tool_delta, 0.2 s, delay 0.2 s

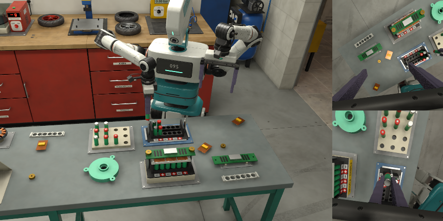R -59 904 1261, 0 100 0, -15 0 99, 20. L 251 700 1170, 0 100 0, -97 0 23, 128. Base. Camera 1094, 2 58 81, 100 -4 0

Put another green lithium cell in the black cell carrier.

R417494515500499500492 L500500500500500500500 B500500500
